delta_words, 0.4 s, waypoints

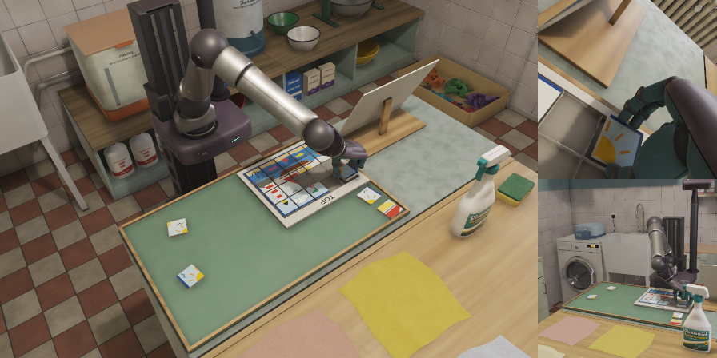R 182 903 938, 4 100 3, 83 -5 56, 45, tips 14 15 124, 23 74 125, 6 75 125, -10 43 56, -22 42 51. Base. Camera 950, -4 70 71, 100 5 0

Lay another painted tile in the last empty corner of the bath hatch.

R down 5 away 1 cw 1 close 15t502518497i499492499m499492498r500500500l501500500 B500500500
